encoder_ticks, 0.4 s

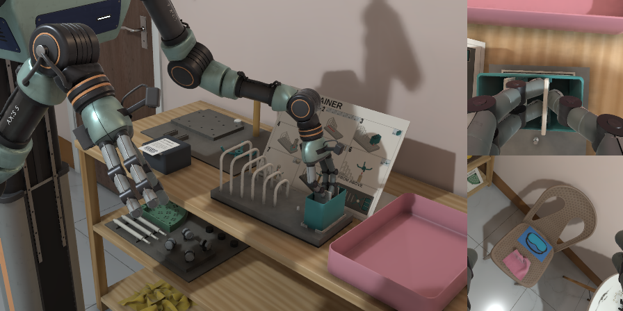R joints 8 14 137 6 -104 61, 505 -286 1231, 65 -9 -75, 41 -79 45, 126, tips 0 -75 146, 12 74 147, -12 74 147. L joints 5 25 77 27 -65 71, 510 414 907, 32 -1 -95, -21 -97 -6, 0, tips 0 9 145, 12 -7 146, -12 -7 146. Torso joints 930. Base. Camera 914 -797 1606, -44 79 -43, 87 49 1
2137,2203,3604,2119,869,2747,126,0,-75,146,12,74,147,-12,74,147,2108,2332,2925,2360,1306,2855,0,0,9,145,12,-7,146,-12,-7,146,930,0,0,2048

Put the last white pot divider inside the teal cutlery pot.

2138,2201,3602,2118,869,2746,126,0,-75,146,12,74,147,-12,74,147,2110,2331,2921,2359,1308,2853,3,0,12,145,12,-10,146,-12,-10,146,930,0,0,2048
